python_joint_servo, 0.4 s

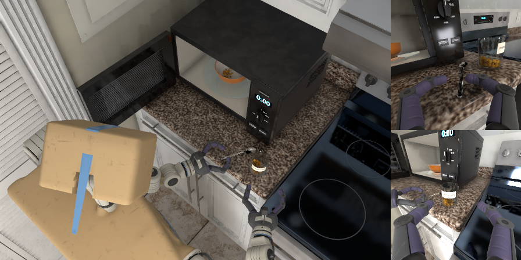R joints 16 46 -69 106 30 -7 128, 445 -158 999, 84 53 -15, 53 -85 -1, 88, tips 0 -53 146, 0 52 146. L joints 2 -8 -14 69 -10 14 73, 508 48 940, 91 -41 -4, -41 -91 -11, 32, tips 0 25 131, 0 -24 131. Torso joints 628. Camera -85 -377 2183, 39 39 -83, 66 -75 -4
right.servo_j([0.272, 0.798, -1.202, 1.845, 0.516, -0.116, 2.234])
right.gripper.move(0.088)
right.move_thumb(0.000, -0.053, 0.146)
right.move_index(0.000, 0.052, 0.146)
left.servo_j([0.037, -0.147, -0.241, 1.197, -0.168, 0.243, 1.281])
left.gripper.move(0.032)
left.move_thumb(0.000, 0.025, 0.131)
left.move_index(0.000, -0.024, 0.131)
torso.move(0.628)

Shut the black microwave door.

right.servo_j([0.271, 0.798, -1.202, 1.847, 0.517, -0.117, 2.233])
right.gripper.move(0.089)
left.servo_j([-0.126, -0.084, -0.227, 1.509, -0.189, 0.141, 1.288])
left.gripper.move(0.083)
left.move_thumb(0.000, 0.050, 0.146)
left.move_index(0.000, -0.050, 0.147)
